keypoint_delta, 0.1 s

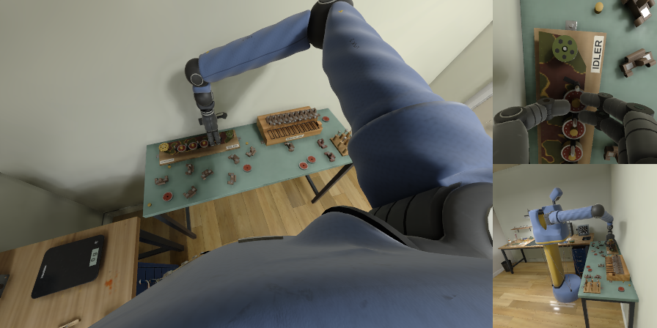R -173 674 591, 0 100 0, 28 0 -96, 13, tips 0 -19 159, 15 17 160, -15 17 160. Base. Head -16 57. Camera 1531, 0 84 54, 100 0 0

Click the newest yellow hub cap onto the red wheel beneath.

R502495493499500504502499495t500500500i500500500m500500500 B500500500
